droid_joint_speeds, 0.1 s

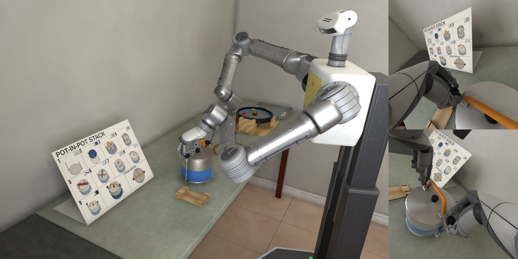R joints 93 59 -114 122 -147 46 -70, 536 -174 150, -1 14 -99, 99 10 0, 19, tips 15 32 135, 26 69 136, 7 66 136, -11 43 71. L joints 52 21 -69 105 18 -105 111, 615 -12 150, 7 -12 -99, -88 -48 0, 20, tips 15 -32 135, 26 -67 136, 6 -69 136, -11 -43 71. Torso joints 791. Base. Camera 439 1290 822, 10 -92 -39, -99 -13 4

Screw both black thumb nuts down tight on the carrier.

[-0.11, -0.42, 0.32, 0.01, 0.48, 1.45, 1.26, 0.96, 0.010, 0.060, -0.016, -0.009, -0.031, -0.009, 0.000, -0.026, -0.005, 0.000, 0.000, -0.021, 0.16, 0.73, -0.20, 0.38, 0.40, 1.57, -1.39, 0.96, 0.010, -0.061, -0.027, -0.008, 0.032, -0.010, 0.000, 0.029, -0.021, 0.000, 0.000, -0.031, -0.022, 0.000, 0.000, 0.00]
